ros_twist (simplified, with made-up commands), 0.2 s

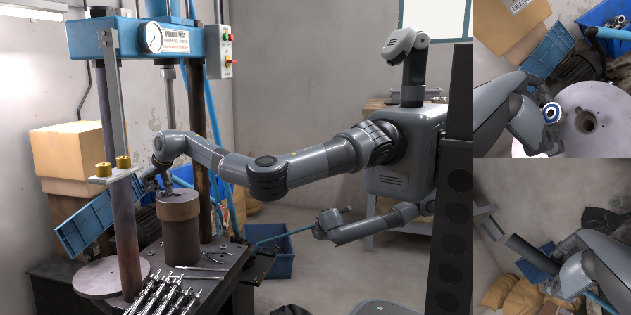R 431 -154 513, 79 -61 0, -12 -16 -98, 18, tips 17 30 123, 25 64 124, 6 64 124, -14 64 121. L 657 463 759, -2 -13 -99, -99 -11 3, 18, tips 17 -22 108, 26 -69 109, 6 -45 64, -13 -42 57. Base. Camera -315 1150 1168, 66 -71 -24, -74 -67 -4

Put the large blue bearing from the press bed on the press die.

right_twist: {linear: {x: 0.000, y: 0.000, z: 0.000}, angular: {x: 0.00, y: 0.00, z: 0.00}}
right_gripper: {position: 0.018}
right_thumb: {thumb_x: 0.000, thumb_y: 0.000, thumb_z: 0.000}
right_index: {index_x: 0.000, index_y: 0.000, index_z: 0.000}
right_middle: {middle_x: 0.000, middle_y: 0.000, middle_z: 0.000}
right_ring: {ring_x: 0.000, ring_y: 0.000, ring_z: 0.000}
left_twist: {linear: {x: -0.001, y: 0.000, z: -0.012}, angular: {x: 0.00, y: 0.00, z: 0.00}}
left_gripper: {position: 0.003}
left_thumb: {thumb_x: -0.002, thumb_y: 0.017, thumb_z: 0.007}
left_index: {index_x: 0.003, index_y: -0.018, index_z: 0.005}
left_middle: {middle_x: 0.000, middle_y: 0.000, middle_z: 0.000}
left_ring: {ring_x: -0.001, ring_y: -0.007, ring_z: -0.001}
cmd_vel: {linear: {x: 0.000, y: 0.000}, angular: {z: 0.00}}
